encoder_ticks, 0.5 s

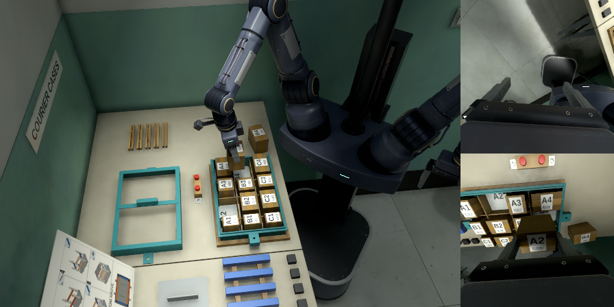R joints -7 16 -20 109 -8 62 43, 369 -275 192, -15 15 -98, -76 -65 1, 72. L joints -17 -14 -21 113 -26 80 1, 289 332 311, 0 0 -100, 0 -100 0, 110. Torso joints 577. Base. Camera 1108 196 1135, -56 -37 -74, -55 84 0
1972,2227,1825,3289,1953,2757,2534,72,1851,1885,1806,3334,1756,2960,2059,110,577,0,0,2048

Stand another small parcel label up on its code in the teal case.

1963,2465,1869,3044,2023,2774,2581,69,1851,1883,1806,3334,1756,2961,2059,110,577,0,0,2048
